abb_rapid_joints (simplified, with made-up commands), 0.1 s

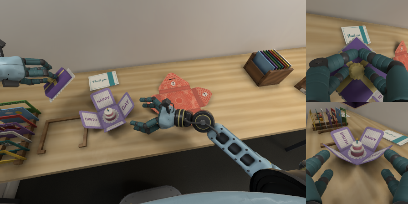R joints -11 33 -21 126 -105 37 -141, 404 -23 82, 44 86 -24, 89 -45 0, 84, tips 19 -50 131, 19 50 131, -19 50 131, -19 -50 131. L joints 41 66 -30 103 91 -63 110, 561 267 192, 51 -52 -69, -20 -85 49, 0, tips 19 9 128, 19 -5 127, -19 -20 131, -19 19 131. Torso joints 654. Base. Head -11 54. Camera 124 -14 544, 57 -12 -81, -20 -98 0
T_ROB_R: MoveAbsJ [-11.5,33.2,-20.9,126.0,-104.6,37.0,-140.5], v10, fine, tool0;
T_ROB_R: g_MoveTo 84.0;
T_ROB_R: Set_thumb [18.6,-49.9,130.9];
T_ROB_R: Set_index [18.6,50.2,130.9];
T_ROB_R: Set_middle [-18.6,50.4,131.1];
T_ROB_R: Set_ring [-18.6,-50.0,130.9];
T_ROB_L: MoveAbsJ [40.9,65.9,-29.9,103.2,91.4,-63.0,110.4], v10, fine, tool0;
T_ROB_L: g_MoveTo 0.0;
T_ROB_L: Set_thumb [18.6,8.7,128.0];
T_ROB_L: Set_index [18.6,-5.5,126.9];
T_ROB_L: Set_middle [-18.6,-19.8,131.5];
T_ROB_L: Set_ring [-18.6,18.9,131.4];
Set_torso [653.8];
Set_base [0.0,0.0,0.0];
Set_head [-11.5,54.4];

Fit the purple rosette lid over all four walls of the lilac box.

T_ROB_R: MoveAbsJ [-11.5,33.2,-20.9,126.0,-104.5,37.0,-140.6], v10, fine, tool0;
T_ROB_R: Set_thumb [18.6,-49.8,131.6];
T_ROB_R: Set_index [18.6,49.6,131.5];
T_ROB_R: Set_middle [-18.6,50.2,131.7];
T_ROB_R: Set_ring [-18.6,-50.3,131.4];
T_ROB_L: MoveAbsJ [39.4,61.5,-29.4,100.8,100.5,-65.9,101.0], v200, fine, tool0;
T_ROB_L: Set_thumb [18.6,7.9,127.6];
T_ROB_L: Set_index [18.6,-4.1,126.2];
T_ROB_L: Set_middle [-18.6,-4.8,126.5];
T_ROB_L: Set_ring [-18.6,3.9,126.5];
Set_base [0.1,0.1,0.0];
